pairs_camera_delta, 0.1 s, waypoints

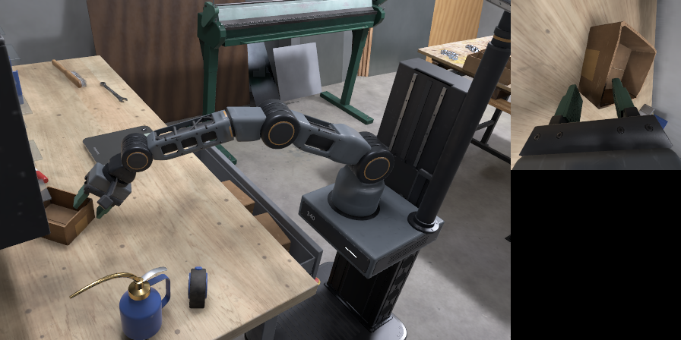R -404 87 1046, -68 68 27, -68 -46 -56, 50. Camera 763, 10 -81 -57

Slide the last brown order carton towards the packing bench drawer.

position x=-3 y=+10 z=+6 rotation rx=+0.4 ry=+0.3 rz=+0.3
